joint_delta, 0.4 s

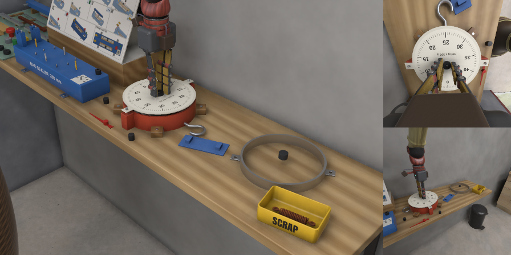R joints 8 33 31 74 0 42 92, 679 -87 77, -1 0 -100, -99 17 1, 21. Torso joints 313. Camera -236 -845 723, 68 48 -55, 58 -82 0

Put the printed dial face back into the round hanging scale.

R500506503498500493500479
